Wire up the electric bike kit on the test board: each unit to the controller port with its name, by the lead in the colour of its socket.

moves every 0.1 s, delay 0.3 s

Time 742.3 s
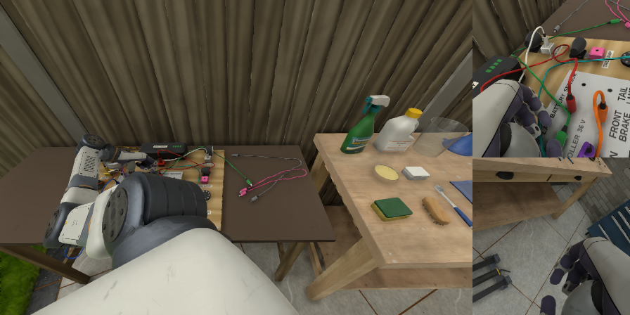C544 R636589173500600500585500552006t518532606i518562608m507544574r490540566l478539559e563573106 L411645376531591474430504429007t518469606i518437608m506457574r490460566l479461559e410602300 E558543

Lt500498500i500505500
Lt500503500i500505500
Li501505499
Li501505499
Li501505499
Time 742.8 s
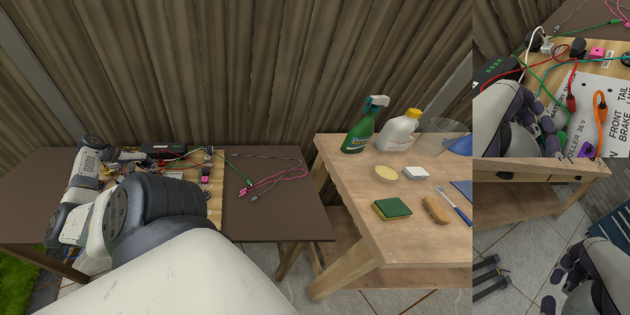C544 R636589173500600500585500552006t518532606i518562608m507544574r490540566l478539559e563573106 L411645376531591474430504429000t518465607i519445608m506457574r490460566l479461559e410602300 E558543

Lt500497499i500502499
Lt501490496i501506495m500500498r500499498l500500498
Lt501484493i502511492m500500497r500500497
Lt502483491i503513490m500500497r500500497l501500497
Li503514490m500500497r500500497
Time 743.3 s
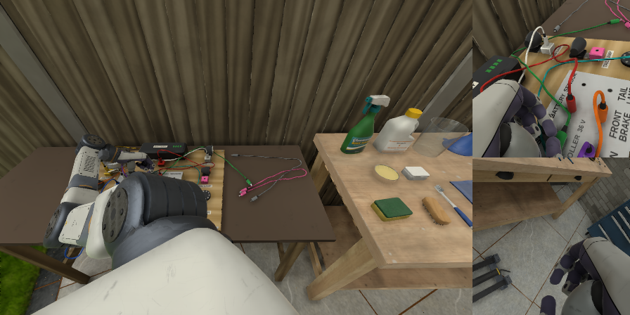C544 R636589173500600500585500552006t518532606i518562608m507544574r490540566l478539559e563573106 L411645376531591474430504429000t518466606i520452607m506457574r490460566l479461559e410602300 E558543

Lt502484491m500500497r500500497l501499498
Li503515489m500500497r500500497l500500498
Lt503483490m500500497r500500497l500500498
Li504515488m500500497r500500497l500500498
Lm500500497l500499498
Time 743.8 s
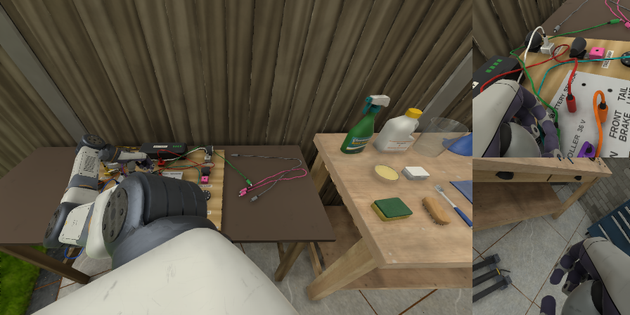C544 R636589173500600500585500552006t518532606i518562608m507544574r490540566l478539559e563573106 L411645376531591474430504429000t517462606i520452607m507456569r490460561l479460555e410602300 E558543

Lm500500497r500499498l500499498
hold
Lm500499498r499499499l500499499
Lr499499499l500499499
Lr499498499
